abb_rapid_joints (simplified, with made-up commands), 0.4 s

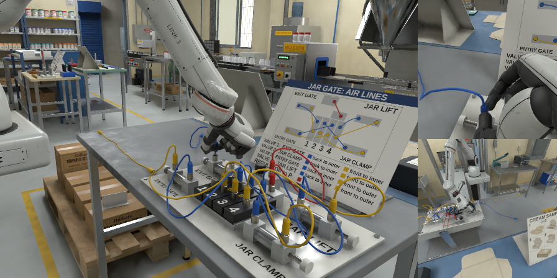R joints 39 43 105 -85 -55 107, 616 -173 74, 6 59 -81, 99 -10 0, 0, tips 26 52 155, 26 79 156, 9 64 89, -15 62 79, -32 59 72. Torso joints 582. Base. Camera -2 -849 390, 63 72 -29, 76 -65 2
MoveAbsJ [38.8,43.2,105.2,-84.9,-55.0,107.2], v10, fine, tool0;
g_MoveTo 0.0;
Set_thumb [26.2,51.7,154.6];
Set_index [25.9,79.4,156.5];
Set_middle [9.0,63.9,88.5];
Set_ring [-14.9,61.6,78.9];
Set_little [-31.6,59.4,71.8];
Set_torso [581.7];
Set_base [0.0,0.0,0.0];

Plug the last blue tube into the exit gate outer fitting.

MoveAbsJ [38.9,45.0,104.8,-83.9,-54.8,105.5], v30, fine, tool0;
Set_thumb [27.4,67.7,145.6];
Set_index [28.4,65.4,148.6];
Set_middle [9.9,64.2,88.3];
Set_ring [-14.4,62.1,78.2];
Set_little [-30.6,59.4,71.8];
